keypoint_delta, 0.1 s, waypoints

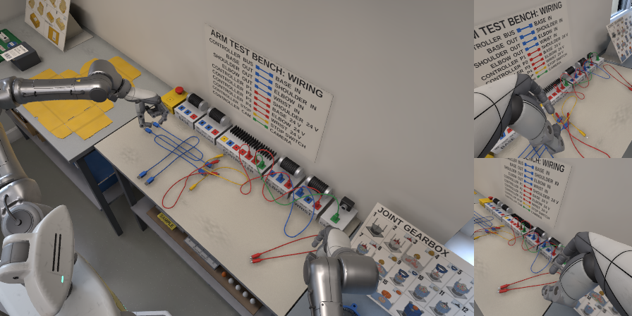R 206 935 408, -32 94 13, 37 0 93, 12, tips 15 31 134, 17 71 135, 7 47 80, -11 43 71. L -274 933 858, 14 94 -31, -91 0 -42, 10, tips 17 -32 122, 18 -70 124, 7 -47 81, -11 -44 72. Base. Camera 2058, 0 79 61, 100 0 0

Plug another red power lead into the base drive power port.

R500501506499500494502500503t500499500i499501500m500501500r500499500 L500503505496500498504500502t499501500i500500500m500500500r501500500 B490493499
